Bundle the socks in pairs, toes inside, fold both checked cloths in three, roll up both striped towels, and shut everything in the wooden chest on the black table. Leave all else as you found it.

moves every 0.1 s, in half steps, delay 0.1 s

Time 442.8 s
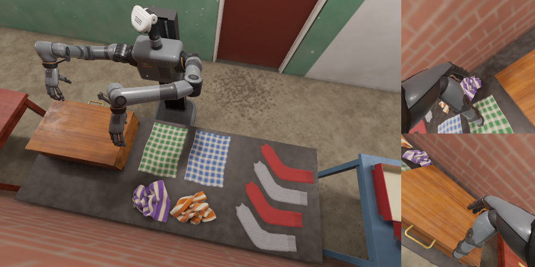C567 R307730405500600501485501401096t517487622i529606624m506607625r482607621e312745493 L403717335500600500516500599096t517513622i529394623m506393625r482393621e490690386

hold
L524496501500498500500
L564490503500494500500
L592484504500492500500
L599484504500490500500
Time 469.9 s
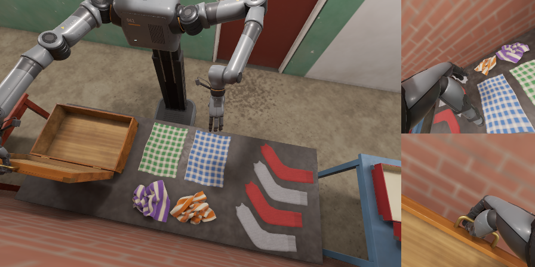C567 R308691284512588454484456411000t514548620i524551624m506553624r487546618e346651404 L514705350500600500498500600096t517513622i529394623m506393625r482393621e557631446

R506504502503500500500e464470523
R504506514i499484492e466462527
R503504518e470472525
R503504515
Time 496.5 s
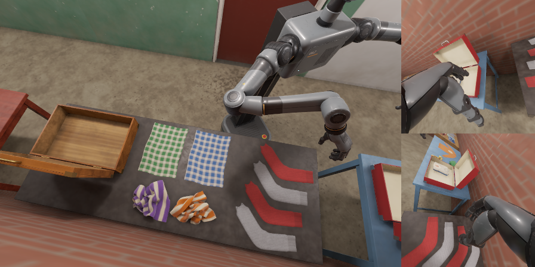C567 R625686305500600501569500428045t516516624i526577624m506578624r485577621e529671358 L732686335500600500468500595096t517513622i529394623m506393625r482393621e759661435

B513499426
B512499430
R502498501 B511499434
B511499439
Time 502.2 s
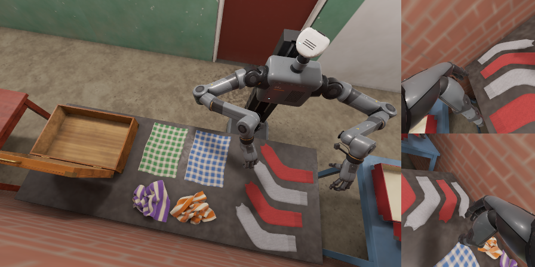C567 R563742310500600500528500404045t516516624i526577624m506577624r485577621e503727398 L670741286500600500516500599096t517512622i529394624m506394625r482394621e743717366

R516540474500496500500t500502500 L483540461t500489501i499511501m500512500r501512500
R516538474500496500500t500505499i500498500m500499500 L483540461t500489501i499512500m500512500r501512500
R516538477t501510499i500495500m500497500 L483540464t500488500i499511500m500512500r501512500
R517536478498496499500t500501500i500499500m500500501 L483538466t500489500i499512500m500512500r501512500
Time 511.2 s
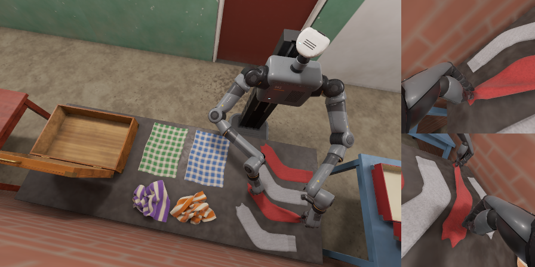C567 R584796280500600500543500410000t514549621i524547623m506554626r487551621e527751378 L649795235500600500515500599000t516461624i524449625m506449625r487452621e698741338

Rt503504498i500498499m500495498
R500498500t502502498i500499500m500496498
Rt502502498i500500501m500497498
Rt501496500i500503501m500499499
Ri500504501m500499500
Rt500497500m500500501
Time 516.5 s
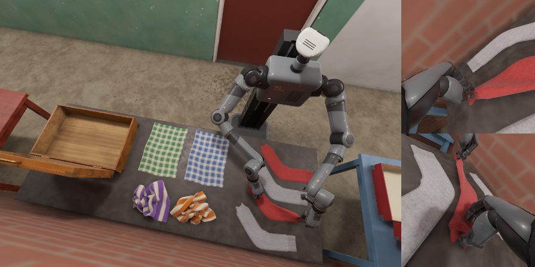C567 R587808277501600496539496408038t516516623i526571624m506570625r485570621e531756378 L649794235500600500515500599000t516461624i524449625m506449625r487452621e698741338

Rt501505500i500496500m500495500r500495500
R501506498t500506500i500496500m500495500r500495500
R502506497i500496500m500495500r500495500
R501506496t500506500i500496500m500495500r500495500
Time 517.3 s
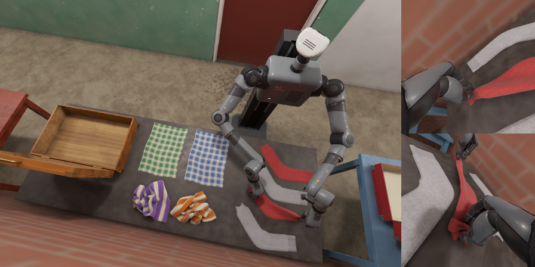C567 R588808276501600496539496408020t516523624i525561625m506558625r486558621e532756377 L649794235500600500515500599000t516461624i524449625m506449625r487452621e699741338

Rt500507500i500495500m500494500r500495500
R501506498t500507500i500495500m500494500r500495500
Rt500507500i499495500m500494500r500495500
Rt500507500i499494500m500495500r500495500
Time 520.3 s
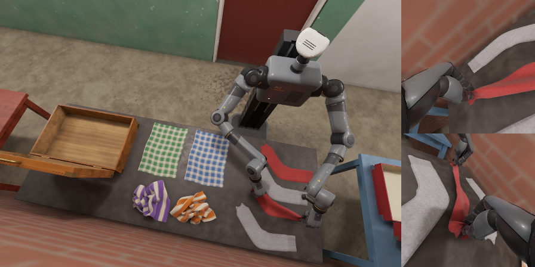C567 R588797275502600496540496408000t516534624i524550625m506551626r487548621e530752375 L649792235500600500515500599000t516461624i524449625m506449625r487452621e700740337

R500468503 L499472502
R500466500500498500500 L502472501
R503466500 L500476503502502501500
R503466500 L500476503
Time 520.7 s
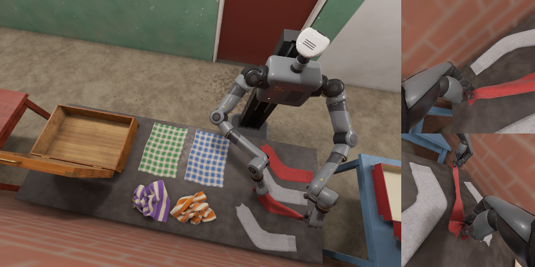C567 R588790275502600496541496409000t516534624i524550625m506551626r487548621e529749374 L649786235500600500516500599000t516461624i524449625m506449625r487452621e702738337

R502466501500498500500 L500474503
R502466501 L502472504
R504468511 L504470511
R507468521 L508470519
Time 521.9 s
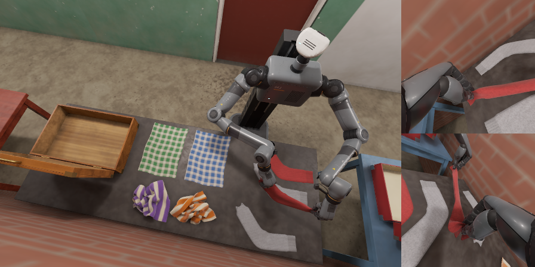C567 R593769286502600496541495409000t516534624i524550625m506551626r487548621e524745376 L654767246500600500516500599000t516461624i524449625m506449625r487452621e716733342

R515504532 L515504535
R515504532 L515502535
R517504534 L515502535
R515502532 L515504535e531494522
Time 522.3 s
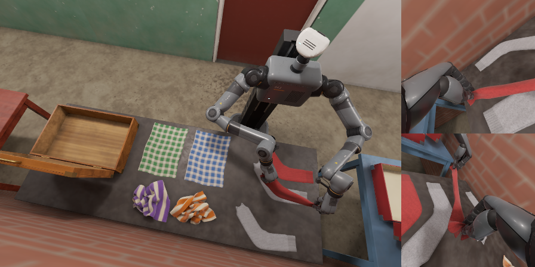C567 R596770293502600496541495409000t516534624i524550625m506551626r487548621e522746378 L657768254500600500516500599000t516461624i524449625m506449625r487452621e722734347

R515504532 L515504535
R515504532 L515502535
R515502532 L515502535
R515502532 L515502535
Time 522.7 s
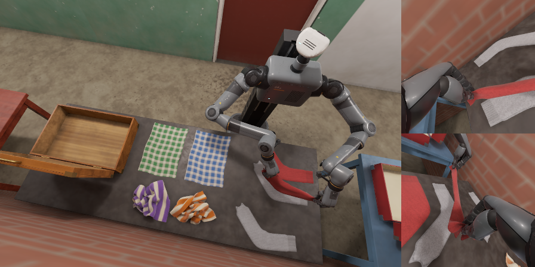C567 R600770300502600496541495409000t516534624i524550625m506551626r487548621e522748381 L660768262500600500516500599000t516461624i524449625m506449625r487452621e729733352

R517504534 L515504535
R517504534 L515504535
R515504532 L515502535
R515502530 L514502534
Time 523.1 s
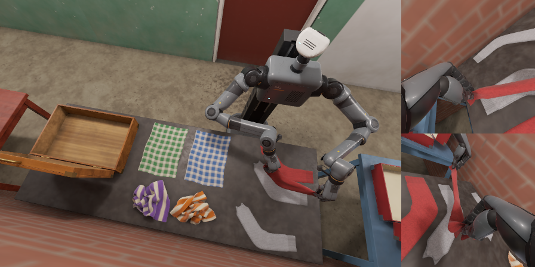C567 R603771308502600496541496409000t516534624i524550625m506551626r487548621e522750383 L664769269500600500516500599000t516461624i524449625m506449625r487452621e734732358

R508500519 L509502520
R502500507
L500500500
hold
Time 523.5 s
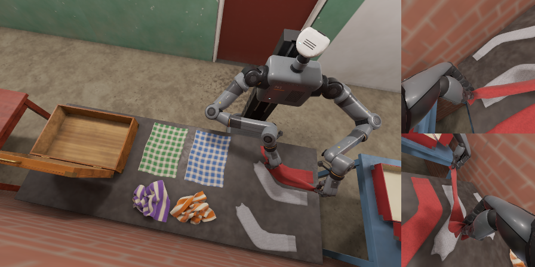C567 R605771311502600496542496409000t516534624i524550625m506551626r487548621e522751384 L665769273500600500516500599000t516461624i524449625m506449625r487452621e736732360

hold
hold
hold
hold
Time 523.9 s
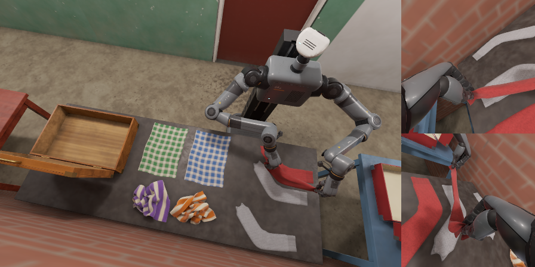C567 R604771311502600496542496409000t516534624i524550625m506551626r487548621e522751384 L665769273500600500516500599000t516461624i524449625m506449625r487452621e736732360

hold
hold
R503514502 L500514503
R503530505 L503528505
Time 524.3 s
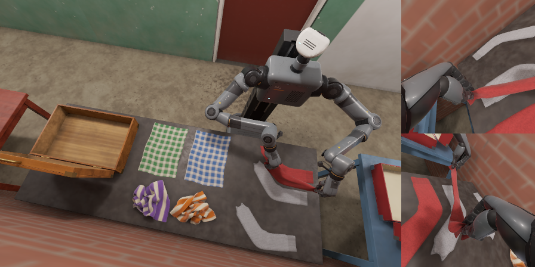C567 R605771311502600496542496409000t516534624i524550625m506551626r487548621e522751384 L665770273500600500516500599000t516461624i524449625m506449625r487452621e736732360

R503536505 L505536507
R503534505 L503534505
R503534505 L503534505
R503532505 L504532508
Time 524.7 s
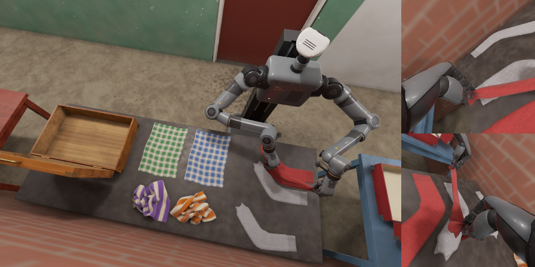C567 R605779312502600496542496409000t516534624i524550625m506551626r487548621e522754387 L666777274500600500516500599000t516461624i524449625m506449625r487452621e736735362

R509522515 L510522516
R516510525 L516510525
R519504531 L518502529
R519504531 L519502531e521478522
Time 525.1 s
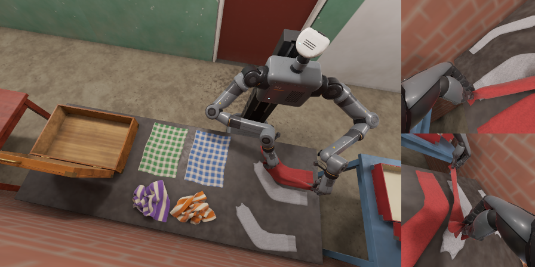C567 R608783316502600496542496409000t516534624i524550625m506551626r487548621e523756389 L669781278500600500516500599000t516461624i524449625m506449625r487452621e739734367

R518506529 L519506528
R518510529 L519510528
R517512526 L516510528
R517512526 L516512528
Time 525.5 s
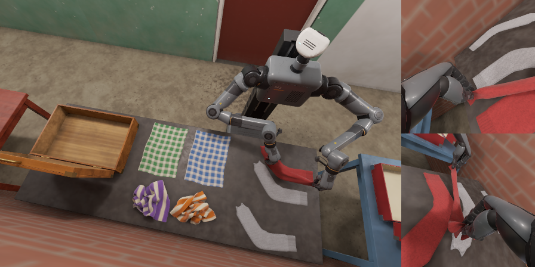C567 R612785322502600496542496409000t516534624i524550625m506551626r487548621e524759391 L673783284500600500516500599000t516461624i524449625m506449625r487452621e744730372

R517514526 L517514526
R516516525 L517518524
R515518522 L514518524
R514518521 L514518524
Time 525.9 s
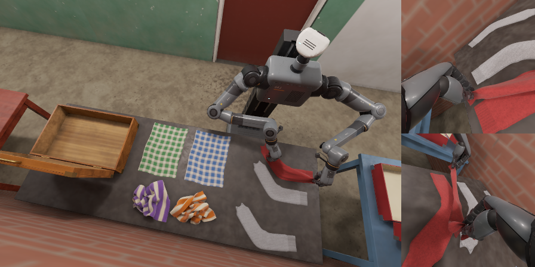C567 R615788328502600496542496409000t516534624i524550625m506551626r487548621e526762393 L676786290500600500516500599000t516461624i524449625m506449625r487452621e747728377

R512520520e504506508 L514520521
R512522520e504506508 L512524520
R511524519e504508511 L511524519
R511526519 L512524517
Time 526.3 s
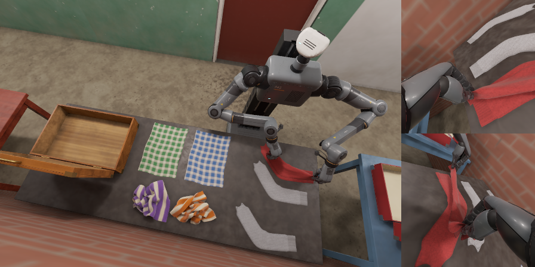C567 R618792332502600496542496409000t516534624i524550625m506551626r487548621e527764395 L679791294499600500516500599000t516461624i524449625m506449625r487452621e748727382

R509526515 L510526516
R508526512 L510528513
R508526512 L507528511
R507528511 L507528511
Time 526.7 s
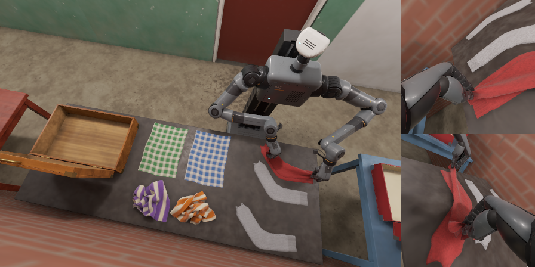C567 R620798335502600496542496409000t516534624i524550625m506551626r487548621e528766398 L681796298500600500516500599000t516461624i524449625m506449625r487452621e749729384

R504526508 L505524509
R503522505 L502520507
R502520504 L502520504
R502520504 L502520504
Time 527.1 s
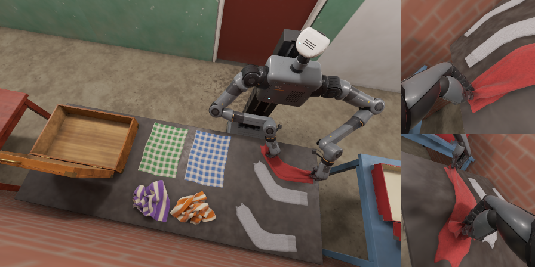C567 R621803337502600496542496409000t516534624i524550625m506551626r487548621e529767400 L682801299499600500516500599000t516461624i524449625m506449625r487452621e748731386

R502518501 L500520503
R502518501 L500518503
R500512500 L500512500
hold
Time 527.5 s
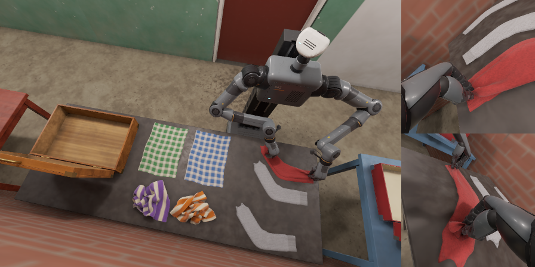C567 R621807338502600496542496409000t516534624i524550625m506551626r487548621e529768401 L682805300499600500516500599000t516461624i524449625m506449625r487452621e748733386

Lt508457475
hold
Li498527486
hold
Rt507543477i498475486m500485491 Li498526486
R500502500t504529487i499487494m500496496r499509501 L502502501498500499500t505470485i499514493m500505495r499493501
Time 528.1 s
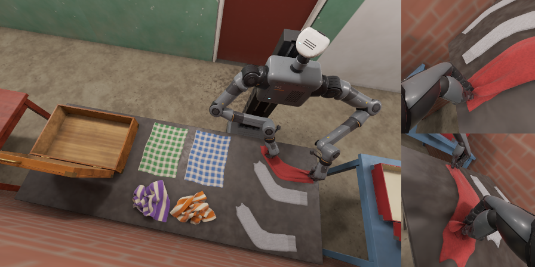C567 R621807338502600496542496409000t516534624i524550625m506551626r487548621e529768401 L682805300500600500516500599000t515462624i524450625m506449625r487452621e748734386

Rt501499498i501512500m500513500r498521502 L502504501496500499500t502498497i501493500m500488500r499484501
R500504500t501479499i503529500m500528499r497529501 L500506500494500501500t502519500i502479500m500482500r498476500
R500504500500502500500t501472500i503534500m500525499 L500506500496500502500t502523500i502478500m500478500r498482500
R500502500t500474500i503529498m500521498r499512498 Lt501523501i502476499m500480500r499491499
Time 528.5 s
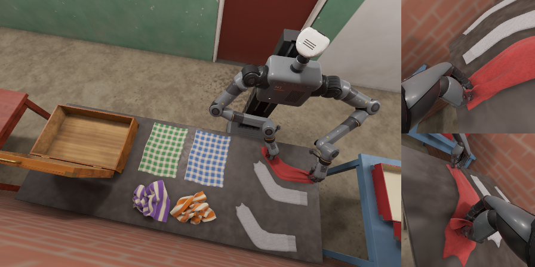C567 R621808338502600496542496409036t517521623i526574626m506573625r485574623e529768401 L682806300499600497516503599022t517473624i525435625m506433624r485431622e748735388

R499502502t500487500i502518497m500518498r499509498 Lt500515499i502482498m500485499r499493499
R498500506t500494500i501510497m500514498 L501502498500500500500t500506499i501488498m500490499
R498500506i500499500m500503500 Lt500499500
R498500506i499493502m500496501r500502500 L500500500t500496501i500498500m500498501r500499500
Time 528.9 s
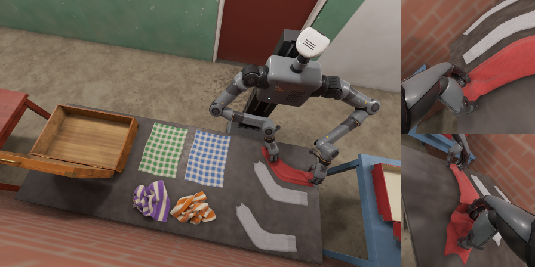C567 R621808338502600496541496409066t517508623i528591623m506590623r484583621e529768402 L682806300499600497516504599051t517485623i527417623m506418623r485425621e748735388

R496500505i499492502m500493502 Li500501501m500501501
R496502505t499500500m500496501 Li499506502m500503501
R496502505t500501500 Li499507502m500504501
R498500506 Li499507501m500505501
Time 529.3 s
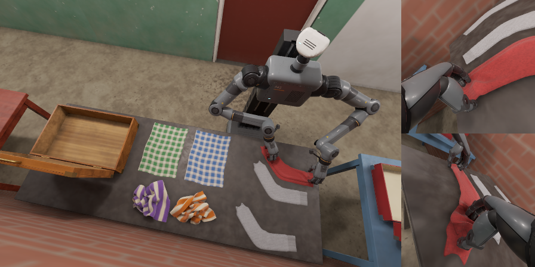C567 R620808340502600496541496409059t517509623i527584625m506584625r484583621e528768403 L682806300499600496516504599045t517482624i526421625m506420624r485425621e748735388

R498500506t500501500 Lt500489498m500502500
R499502504 Lt502476495i499511498m500505499r500502500
R499502504 Lt502473493i499512497m500507498r500503500
R498500506 Lt501486496i499508498m500506499r500504500
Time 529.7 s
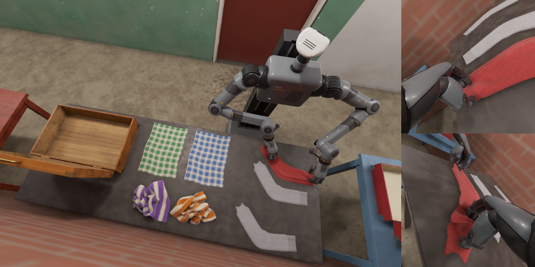C567 R620808341502600496541496409057t517510623i527583625m506584625r484583621e528768404 L682806300499600496516504599017t518462620i525432623m506426624r485426621e748735388

R498500506 Lt500499500i500502500m500504500r500505500
R496502505 Lt499507503i500498501r500505500
R496502505t500500501e493494499 Lt499508504
R498500506 Lt499507503i500498501r500503500
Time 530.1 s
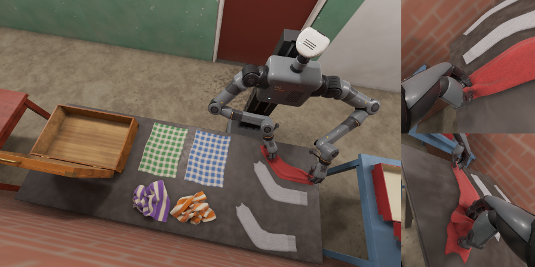C567 R619808342502600496541496409057t517511624i527583625m506584625r484583621e527767405 L682806300499600497516504599015t518463621i525433623m506429624r486432621e748735388

R498502506 Lr500503500
R496502505t500499500 Lt500503501
R496502505 Lt500503501m500500501
R498502503t500498499 Li500498501
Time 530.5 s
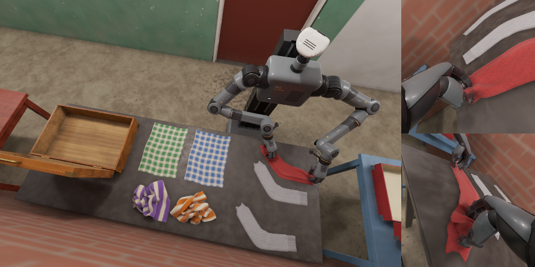C567 R619808343502600496541496409055t517512624i527583625m506584625r484583621e526767405 L682806300499600497516504599019t517467623i525433624m506429624r486435621e748735388

R499502504
Lm500501500r500501500
Rt499497500 Li500499500
hold
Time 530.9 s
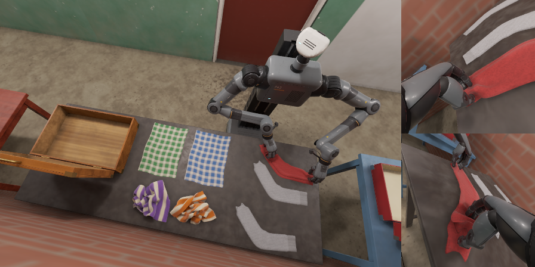C567 R619808343502600496541496409056t517511623i527583625m506584625r484583621e526767406 L682806300499600496516504599020t517468623i525432624m506430624r486436621e748735388

hold
R499486502 L500482500
R499472502t500498500 L500462500
R498464499t501500500 L498450499
R500466500 L498450499500502500500t500510500i500497500m500498500r499492500e511454493
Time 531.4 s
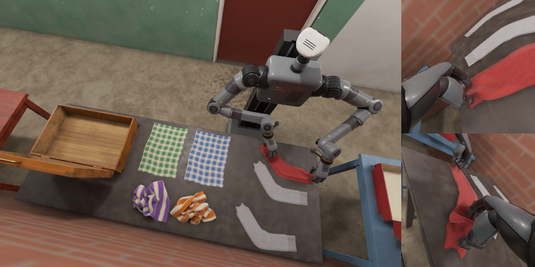C567 R618803343502600496541496409058t516509623i527583625m506583625r484583621e526766405 L682800300499600497516503599021t517469623i526431624m506430624r486436621e749730388

R498474503t500501500 L501454498500512500500t500513500i501494500m500495500r499489500
R498482506t500501500 L504460498501522498500
R497486508 L506462499503526500500
R497486510 L504460498503526500500
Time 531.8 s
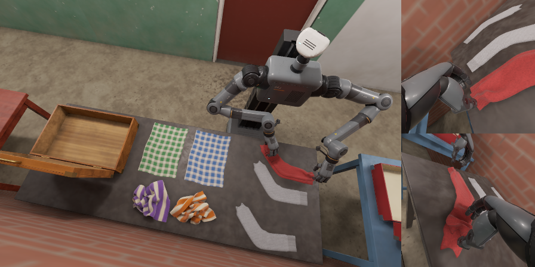C567 R618798345502600496541496409057t517510623i527583625m506583625r484583621e525766404 L683791300499600498529503596039t517481623i526425624m506426624r485425621e751716386

R495486509 L504462498501526498500
R495486509 L504462498501528498500
R495486509 L504464498503528500500
R497486508 L504462498502528501500
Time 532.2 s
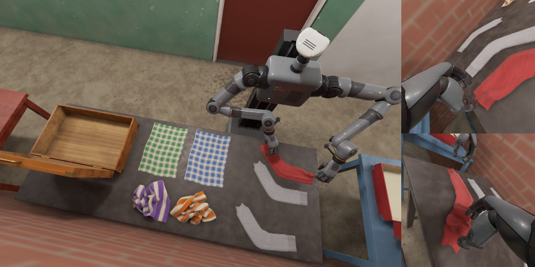C567 R617795346502600496541496409057t517510623i527583625m506583625r484583621e524765405 L683783299500600499548501588040t517482623i526425624m506425624r485425621e750702385

R497486508 L506462499503528500500
R497486508 L506464499503524500500
R498492506 L503478500502514501500
L500492500500506500500
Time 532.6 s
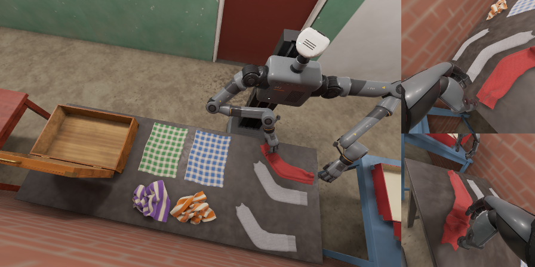C567 R616793348502600496541496409057t517510623i527583625m506583625r484583621e524765405 L684776299500600500562500578040t517482623i526425624m506425624r485425621e748693385

hold
hold
R501512498498498499500t500503500i500497500m500497500r500497500
R501526498t500505500m500499500
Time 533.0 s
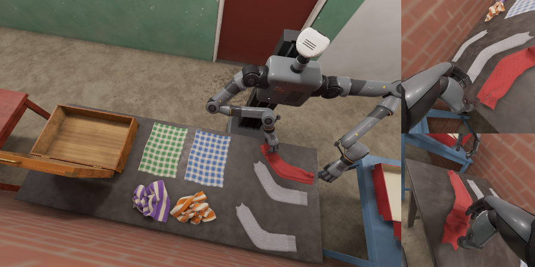C567 R617794348502600496542495409056t517510623i527583625m506583625r484583621e523765406 L684776299500600500563500578040t517482623i526425624m506425624r485425621e748693385

R501532498496498499500t501514499i499492500m500496500
R502530497496498499500t500503500i500498500m500499500e493496509
R502532497497496498500t500498500m500499500e494496508
R502530497497496498500e497500510
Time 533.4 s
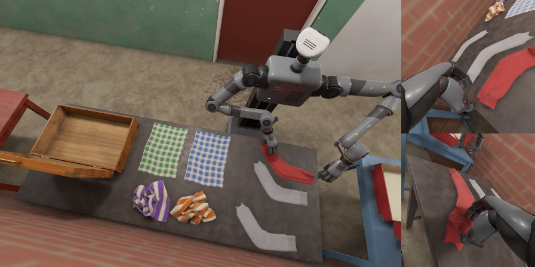C567 R617801347503600493543493410046t517517623i526578625m506580625r484580621e523764408 L684776299500600500563500578040t517482623i526425624m506425624r485425621e748693385

R501518498e499502507
Ri500501500
hold
hold
R500506500
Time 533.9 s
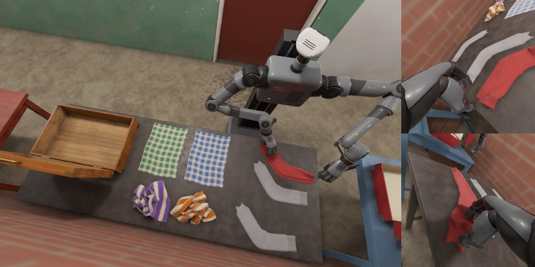C567 R617803347504600493544492411050t517514623i527580625m506580625r484580621e522765409 L684776299500600500563500578040t517482623i526425624m506425624r485425621e748693385

R500514500
R502518501
R502516501
R500516500
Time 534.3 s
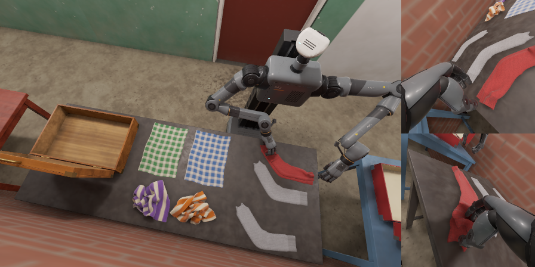C567 R617806347504600493544492411050t517514623i527580625m506580625r484580621e523765410 L684776299500600500563500578040t517482623i526425624m506425624r485425621e748693385

R500516500
hold
R499504502
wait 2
R500504497t500505500i500495500m500495500r500495500
R501504496
